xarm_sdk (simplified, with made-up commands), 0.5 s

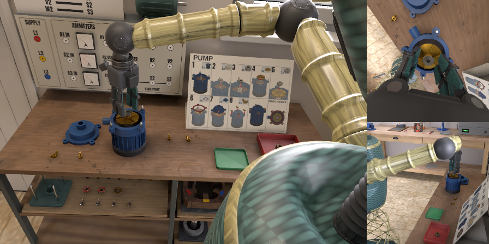R 711 119 179, 0 1 -100, 43 -90 -1, 44. Base. Camera -17 257 693, 71 -35 -62, -38 -92 7
arm.set_servo_cartesian([711.3, 118.8, 179.2, -179.7, -0.3, 25.7])
arm.set_gripper_position(332)
base.move(0.0, 0.0, 0.0)

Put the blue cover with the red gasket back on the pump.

arm.set_servo_cartesian([776.8, 206.4, 184.8, -180.0, -0.1, 50.2])
arm.set_gripper_position(363)
